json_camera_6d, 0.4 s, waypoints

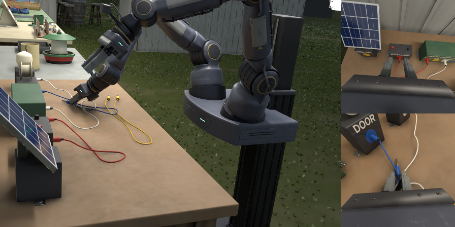R -395 -55 1629, -73 43 54, 49 -22 84, 16. L -232 -131 1110, -72 69 -5, -37 -31 88, 30. Base. Camera 502, 9 -95 -30
{"right": {"position": [-0.395, -0.055, 1.629], "rotation": [-0.480, -0.876, 0.047, 0.492, -0.225, 0.841], "gripper": 0.016}, "left": {"position": [-0.232, -0.131, 1.110], "rotation": [-0.590, -0.648, -0.481, -0.369, -0.313, 0.875], "gripper": 0.030}, "base": [0.000, 0.000, 0.000]}

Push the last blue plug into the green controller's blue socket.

{"right": {"position": [-0.402, -0.068, 1.627], "rotation": [-0.514, -0.858, -0.007, 0.392, -0.242, 0.887], "gripper": 0.016}, "left": {"position": [-0.232, -0.131, 1.110], "rotation": [-0.590, -0.648, -0.481, -0.369, -0.314, 0.875], "gripper": 0.030}, "base": [0.000, 0.000, 0.000]}
